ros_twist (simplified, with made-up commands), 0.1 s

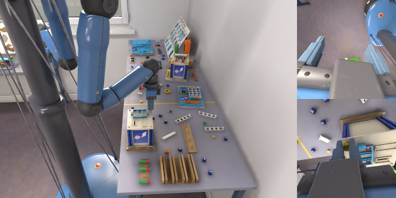R 295 -209 165, 0 0 -100, -62 -79 0, 16. L 80 509 193, 0 0 -100, 0 -100 0, 94. Base. Camera -264 -845 846, 52 61 -60, 76 -65 0

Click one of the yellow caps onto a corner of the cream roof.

right_twist: {linear: {x: 0.008, y: -0.002, z: -0.043}, angular: {x: 0.00, y: 0.00, z: 0.00}}
right_gripper: {position: 0.000}
left_twist: {linear: {x: 0.000, y: 0.000, z: 0.000}, angular: {x: 0.00, y: 0.00, z: 0.00}}
left_gripper: {position: 0.094}
cmd_vel: {linear: {x: 0.000, y: 0.000}, angular: {z: 0.00}}
